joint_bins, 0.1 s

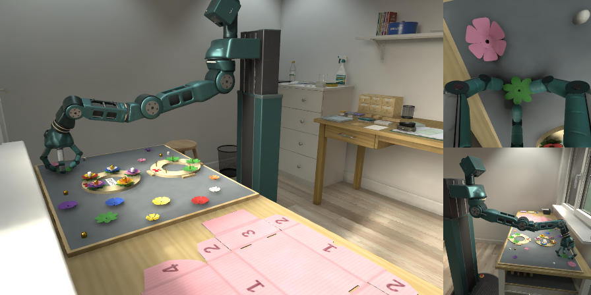R joints -9 70 32 -25 -70 -140, 730 61 16, 0 0 -100, -87 49 0, 49, tips 0 -35 140, 27 15 137, -28 16 137. Torso joints 478. Base. Camera 660 1282 416, -40 -87 -28, -91 42 0

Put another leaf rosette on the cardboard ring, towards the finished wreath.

128 127 130 128 127 128 75 128 129 127 128 128 128 129 128 128 128 128 128 128
